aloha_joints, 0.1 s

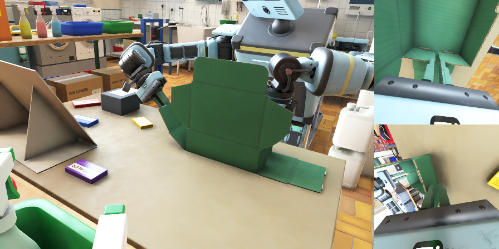R joints 112 58 -74 89 127 -71 22, 562 -237 93, -1 76 -65, 0 -65 -76, 12. L joints 129 28 -89 91 95 -93 -29, 556 124 79, -3 0 -100, -100 3 3, 13. Torso joints 260. Base. Camera 1285 276 415, -79 -47 -39, -53 85 5
[2.257, 0.493, -1.561, 1.587, 1.650, -1.621, -0.507, 0.12, 1.948, 1.019, -1.296, 1.557, 2.221, -1.236, 0.392, 0.11, 0.260, 0.000, 0.000, 0.000]

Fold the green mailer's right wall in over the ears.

[2.248, 0.489, -1.568, 1.582, 1.642, -1.614, -0.508, 0.12, 1.978, 0.981, -1.318, 1.580, 2.233, -1.191, 0.441, 0.47, 0.259, 0.000, 0.000, 0.000]
